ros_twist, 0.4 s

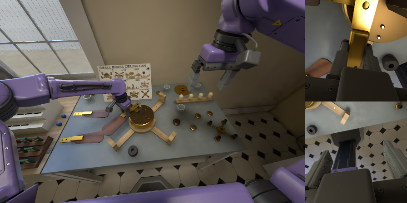R 373 -204 460, 0 0 -100, 0 -100 0, 94. L 510 125 160, 0 0 -100, -70 -72 0, 30. Base. Camera 129 -7 676, 66 -6 -75, -9 -100 0

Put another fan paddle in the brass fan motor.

right_twist: {linear: {x: 0.000, y: 0.000, z: 0.000}, angular: {x: 0.00, y: 0.00, z: 0.00}}
right_gripper: {position: 0.094}
left_twist: {linear: {x: -0.118, y: 0.031, z: -0.031}, angular: {x: 0.00, y: 0.00, z: 0.00}}
left_gripper: {position: 0.019}
cmd_vel: {linear: {x: 0.000, y: 0.000}, angular: {z: 0.000}}
